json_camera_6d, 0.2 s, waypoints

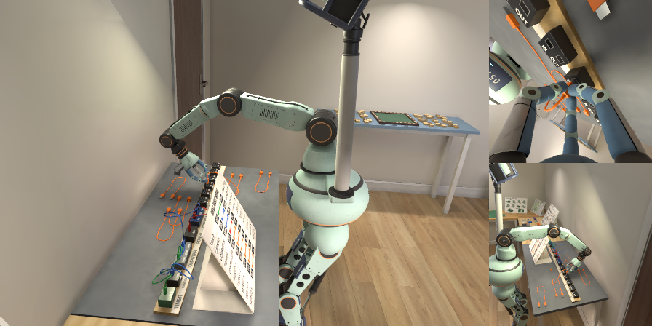R -187 76 1700, 59 75 29, -31 -12 94, 7, tips 0 -15 146, 4 2 144, -13 10 145. Base. Camera 843, 4 -91 -41
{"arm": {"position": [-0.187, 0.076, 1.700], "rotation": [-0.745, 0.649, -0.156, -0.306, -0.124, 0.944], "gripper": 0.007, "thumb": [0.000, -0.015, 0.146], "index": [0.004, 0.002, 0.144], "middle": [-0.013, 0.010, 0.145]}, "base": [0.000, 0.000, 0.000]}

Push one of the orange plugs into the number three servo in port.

{"arm": {"position": [-0.187, 0.077, 1.700], "rotation": [-0.745, 0.648, -0.156, -0.306, -0.124, 0.944], "gripper": 0.000, "thumb": [-0.001, -0.009, 0.144], "index": [0.002, 0.001, 0.143], "middle": [-0.007, 0.004, 0.142]}, "base": [0.000, 0.000, 0.000]}
